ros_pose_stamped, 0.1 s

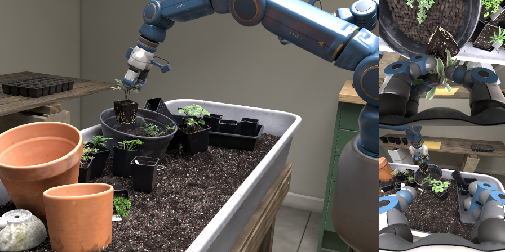R 448 146 406, 55 77 -31, 81 -59 -4, 78, tips 0 -51 116, 15 49 117, -15 49 117. L 580 576 239, 18 30 -93, -85 53 0, 9, tips 0 16 107, 17 -16 110, -15 -15 109. Camera -673 929 455, 89 -39 -25, -39 -92 6
right_pose: {position: {x: 0.4483, y: 0.1460, z: 0.4056}, orientation: {x: -0.727, y: -0.358, z: -0.515, w: 0.279}}
right_gripper: {position: 0.0776}
right_thumb: {thumb_x: 0.0000, thumb_y: -0.0510, thumb_z: 0.1160}
right_index: {index_x: 0.0152, index_y: 0.0494, index_z: 0.1174}
right_middle: {middle_x: -0.0155, middle_y: 0.0488, middle_z: 0.1170}
left_pose: {position: {x: 0.5803, y: 0.5755, z: 0.2389}, orientation: {x: -0.478, y: 0.860, z: 0.090, w: 0.157}}
left_gripper: {position: 0.0089}
left_thumb: {thumb_x: 0.0000, thumb_y: 0.0162, thumb_z: 0.1069}
left_index: {index_x: 0.0169, index_y: -0.0160, index_z: 0.1097}
left_middle: {middle_x: -0.0153, middle_y: -0.0147, middle_z: 0.1086}

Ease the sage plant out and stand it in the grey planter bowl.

right_pose: {position: {x: 0.4484, y: 0.1460, z: 0.4056}, orientation: {x: -0.727, y: -0.358, z: -0.515, w: 0.279}}
right_gripper: {position: 0.0785}
right_thumb: {thumb_x: 0.0000, thumb_y: -0.0513, thumb_z: 0.1160}
right_index: {index_x: 0.0152, index_y: 0.0500, index_z: 0.1173}
right_middle: {middle_x: -0.0155, middle_y: 0.0491, middle_z: 0.1170}
left_pose: {position: {x: 0.5831, y: 0.5775, z: 0.2255}, orientation: {x: -0.459, y: 0.870, z: 0.086, w: 0.158}}
left_gripper: {position: 0.0000}
left_thumb: {thumb_x: 0.0000, thumb_y: 0.0139, thumb_z: 0.1050}
left_index: {index_x: 0.0159, index_y: -0.0139, index_z: 0.1087}
left_middle: {middle_x: -0.0146, middle_y: -0.0137, middle_z: 0.1084}
